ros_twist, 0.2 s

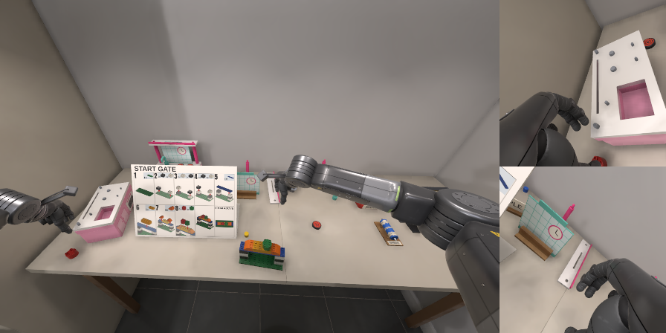R 559 -97 993, 0 0 -100, 100 8 0, 48, tips 15 15 124, 24 78 125, 6 78 125, -10 41 66, -22 40 59. L 433 645 953, 0 0 -100, -75 -67 1, 48, tips 15 -15 124, 23 -78 125, 6 -78 125, -10 -40 66, -22 -39 59. Base. Camera 80 6 1485, 80 3 -60, 3 -100 0

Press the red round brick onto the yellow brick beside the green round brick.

right_twist: {linear: {x: -0.002, y: 0.000, z: 0.001}, angular: {x: 0.00, y: 0.00, z: 0.00}}
right_gripper: {position: 0.048}
right_thumb: {thumb_x: 0.000, thumb_y: 0.000, thumb_z: 0.000}
right_index: {index_x: 0.000, index_y: 0.000, index_z: 0.000}
right_middle: {middle_x: 0.000, middle_y: 0.000, middle_z: 0.000}
right_ring: {ring_x: 0.000, ring_y: 0.000, ring_z: 0.000}
right_little: {little_x: 0.000, little_y: 0.000, little_z: 0.000}
left_twist: {linear: {x: -0.103, y: 0.137, z: -0.117}, angular: {x: 0.01, y: 0.01, z: 0.61}}
left_gripper: {position: 0.048}
left_thumb: {thumb_x: 0.000, thumb_y: 0.000, thumb_z: 0.000}
left_index: {index_x: 0.000, index_y: 0.000, index_z: 0.000}
left_middle: {middle_x: 0.000, middle_y: 0.000, middle_z: 0.000}
left_ring: {ring_x: 0.000, ring_y: 0.000, ring_z: 0.000}
left_little: {little_x: 0.000, little_y: 0.000, little_z: 0.000}
cmd_vel: {linear: {x: 0.000, y: 0.000}, angular: {z: 0.00}}
